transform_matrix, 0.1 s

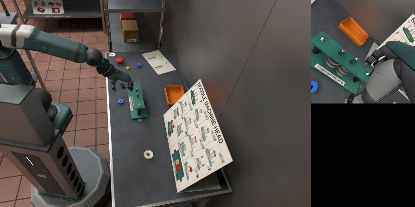R 184 -387 158, 0 0 -100, 28 -96 0, 45, tips 16 5 124, 16 87 125, 6 44 75. Base. Camera -544 -612 883, 68 5 -73, 15 -99 7
matrix: 0.961 0.275 -0.003 0.184 0.275 -0.961 -0.001 -0.387 -0.003 0.000 -1.000 0.158; gripper: 0.045; thumb: 0.016 0.005 0.124; index: 0.016 0.087 0.125; middle: 0.006 0.044 0.075
base: 0.000 0.000 0.000

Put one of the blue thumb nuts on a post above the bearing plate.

matrix: 0.934 0.358 -0.003 0.217 0.358 -0.934 -0.001 -0.363 -0.003 0.000 -1.000 0.134; gripper: 0.038; thumb: 0.015 0.008 0.124; index: 0.015 0.084 0.125
